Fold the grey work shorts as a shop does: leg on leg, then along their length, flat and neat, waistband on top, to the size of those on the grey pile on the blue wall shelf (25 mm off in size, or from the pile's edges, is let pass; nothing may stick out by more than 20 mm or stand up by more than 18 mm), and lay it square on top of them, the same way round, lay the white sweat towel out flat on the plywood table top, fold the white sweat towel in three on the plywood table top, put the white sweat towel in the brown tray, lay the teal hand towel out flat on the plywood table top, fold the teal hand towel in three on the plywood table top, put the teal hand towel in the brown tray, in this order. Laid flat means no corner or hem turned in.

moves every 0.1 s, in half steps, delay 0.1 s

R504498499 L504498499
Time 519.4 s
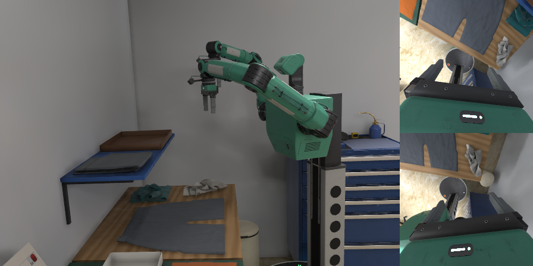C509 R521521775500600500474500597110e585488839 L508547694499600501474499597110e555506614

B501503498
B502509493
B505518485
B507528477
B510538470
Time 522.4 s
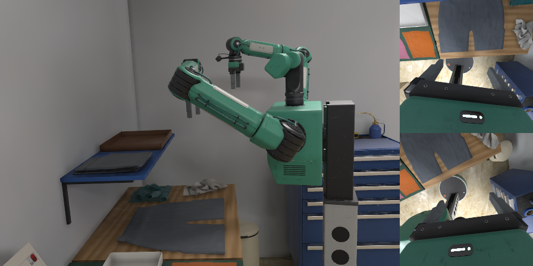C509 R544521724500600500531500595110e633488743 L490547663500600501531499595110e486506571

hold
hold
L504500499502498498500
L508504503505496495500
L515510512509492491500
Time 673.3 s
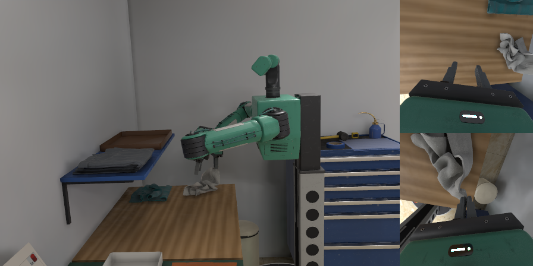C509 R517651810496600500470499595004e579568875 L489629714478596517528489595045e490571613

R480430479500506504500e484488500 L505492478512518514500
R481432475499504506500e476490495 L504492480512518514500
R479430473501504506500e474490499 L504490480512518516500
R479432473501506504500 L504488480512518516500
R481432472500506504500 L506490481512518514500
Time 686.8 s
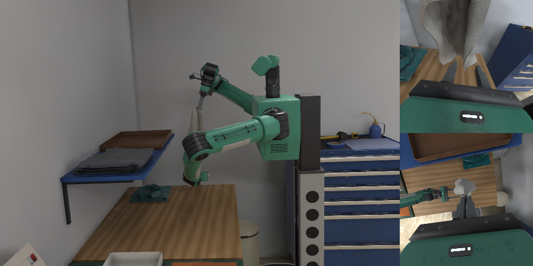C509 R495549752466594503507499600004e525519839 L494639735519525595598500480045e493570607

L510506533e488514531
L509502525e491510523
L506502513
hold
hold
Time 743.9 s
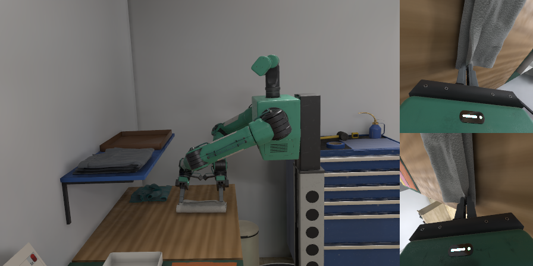C509 R519676725495577436505564576004e531600845 L464676731482584449494447415004e492600672

R502496498
R502494498 L502496498
L502496498
R502496498 L502494498
R502496498
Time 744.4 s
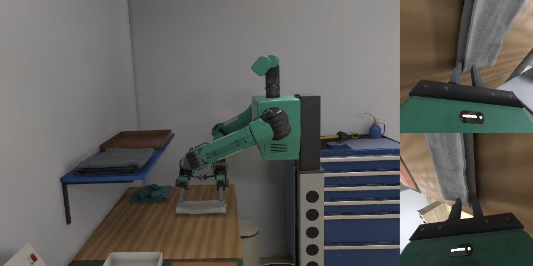C509 R519676725495576436505564576024e531600846 L464675731482584449494447415024e492599672

hold
hold
hold
R503482510e497478510 L505478509
R505462525e503458525 L508456519
R504438537 L511434528e487452523
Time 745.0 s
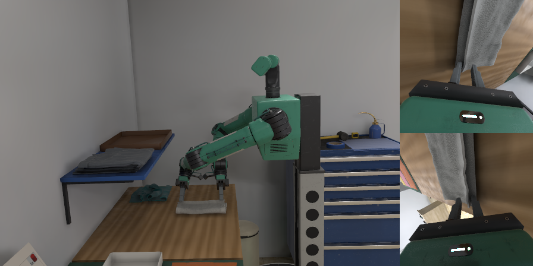C509 R519674725495577436505564576024e531598847 L465674731482584449494447416024e492599672

R506428537502498500500 L513424528502500500500e481430524
R507440525510492503500 L514430516510496501500e478432497
R509462509517484508500 L519448496520490500500e479456461
R508476499523480511500 L520462472526488501500e481482427
R509482495525478511500 L521468458528488503500e483490405
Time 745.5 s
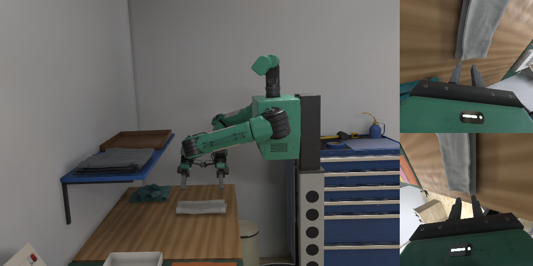C509 R520660733496580440499560580024e531584852 L468657737483587454497453412024e487585672

R509488495527476513500 L525474447528488503500e489498396
R508490497525476513500 L527478443528488501500
R507494495523476511500 L525482441528486501500
R507496493521474511500 L522486438524484503500
R505498491519472510500 L520490432520482502500
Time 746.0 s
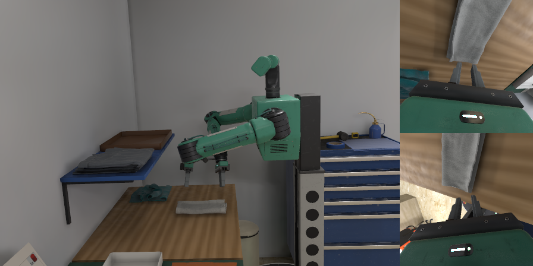C509 R522657732498591458476540589024e519578843 L474651724484596476508477403024e485584644

R506498487515468510500 L521490428516480502500
R504498482513468508500 L520490422514478500500
R504500482513468508500 L520490418512478499500
R504500482513468508500e460472445 L519490414512478501500
R505500478513468508500 L519492414512478501500
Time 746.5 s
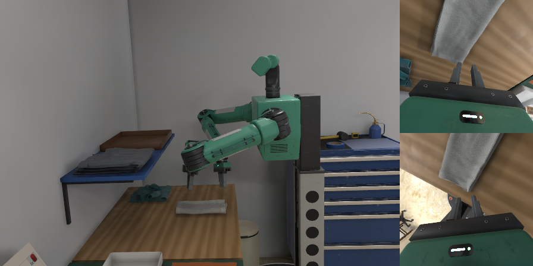C509 R523657729500596471449525583024e508573831 L478648704486598489526492404024e491585618

R503498478513468508500 L519492412514478502500
R502500480513468508500 L519494414514478502500e565510399
R500498482513468508500 L516496415514478502500e568502406
R502498482511466507500 L516498419512478499500e567492414
R502500482509466505500 L515498423508478499500e563490427
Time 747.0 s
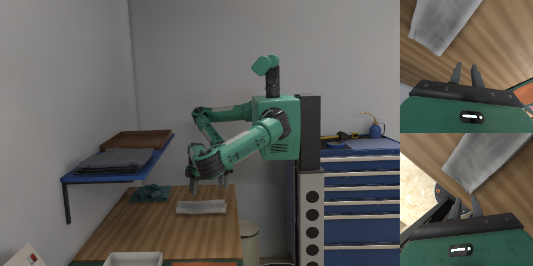C509 R523657723500599483426511566024e499567815 L483647681486599498545505411024e506586591

R500502484509466505500 L517498428506476501500e562490435
R502504484510466503500 L515498429504474500500
R502504486508466501500 L515498427504472500500
R502506486508466501500 L513498429504472500500
R502508486508466503500 L514498431502474498500
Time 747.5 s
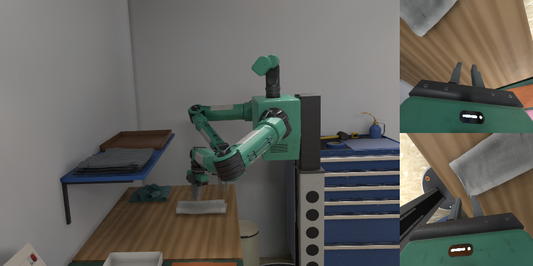C509 R523658719501600492409504540024e494562802 L486647661486599501564510424024e523582573

R500510486508466503500 L512498433502474498500
R500508486508466501500e491486455 L512498435504474500500
R499506490508472501500e492484463 L510498449502478500500
R501506492506480501500 L509498463502484500500
L504498484
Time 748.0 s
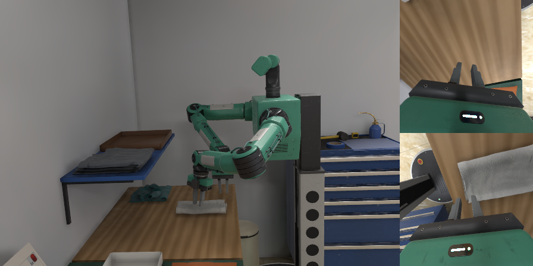C509 R522660715500600499401501512024e491559790 L489647644486599501580512441024e539577562

L500498496500498500500
hold
L502498502
hold
hold
R502498502
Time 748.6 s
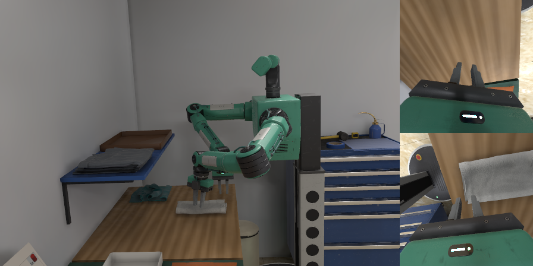C509 R522661714501600501400501508024e491560788 L489647642486599501582512444024e541576561

R503498504 L503498504
hold
hold
hold
R478500495500498502538 L502498502
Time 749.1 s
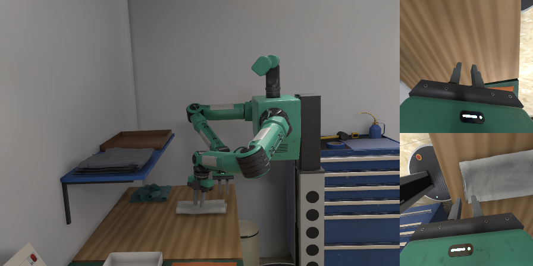C509 R522661715501600500400501508024e491559789 L489647642486599501582512444024e541576561

R455500488
R433502484500500500500
R420504482
R412508479e499498496
R412510479
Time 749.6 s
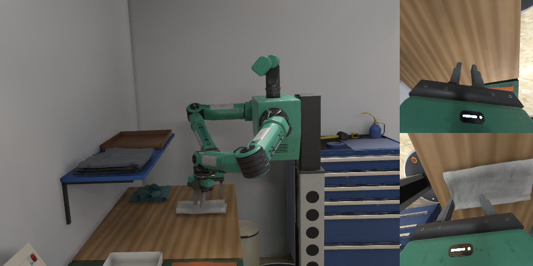C509 R507662711500600501400500507062e491559789 L489647642486599501582512444024e541577561

R410510481
R406512480
R399514482
R401518486e499528478
R421524490e499528476
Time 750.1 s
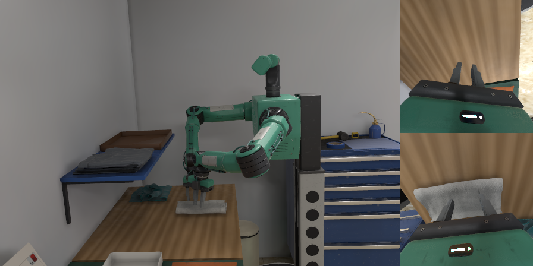C509 R481665706500600501400500507062e491563786 L489647642486599501582512444024e541576561

R447532491e500532480
R474542495e502536484
R492544499e502534484
R500528502498500500500e501522490
R502510502
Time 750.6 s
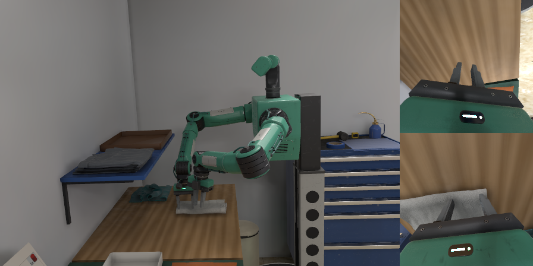C509 R471675704500600501400500507062e491571781 L489647642486599501582512444024e541577561

hold
L502498502
hold
R502506500
R502516500
R502522502
